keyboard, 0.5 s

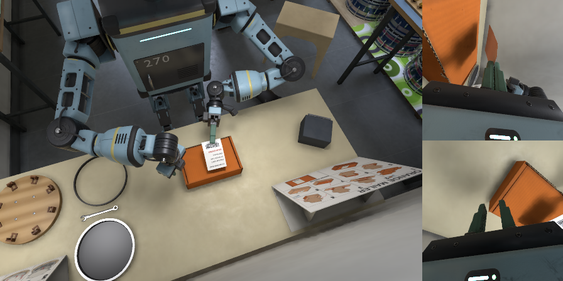R -141 883 280, 0 100 0, 46 0 89, 26. L -2 882 394, -7 19 -98, 5 -98 -19, 0. Base. Camera 1873, -1 91 41, 100 1 0

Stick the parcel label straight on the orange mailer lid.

L> a36 f1 s13 q2 x1
